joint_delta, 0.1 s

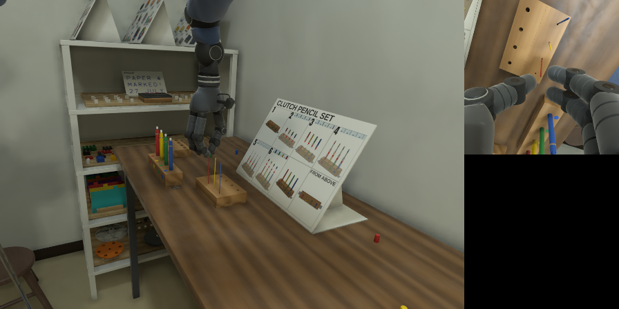R joints 118 35 -122 119 -66 12 -19, 669 -161 143, 1 0 -100, -99 -17 -1, 13, tips 0 -19 177, 15 17 178, -15 17 178. Torso joints 629. Base. Camera 178 -846 412, 62 72 -32, 77 -64 5

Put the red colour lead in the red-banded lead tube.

R494497493500509490502499t500500500i500500500m500500500 T499 B500500500
